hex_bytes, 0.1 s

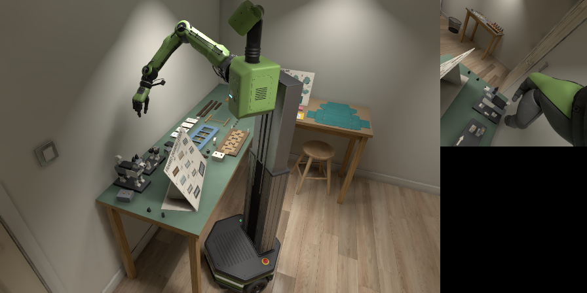R -409 684 1298, -10 99 -4, -34 -8 -94, 22, tips 15 22 124, 15 73 126, 6 43 74, -10 40 66. Base. Camera 1072, 1 57 82, 100 -2 0

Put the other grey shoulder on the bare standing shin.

8357278C47D683485EC0C800800800800800800800800800800800800800800800
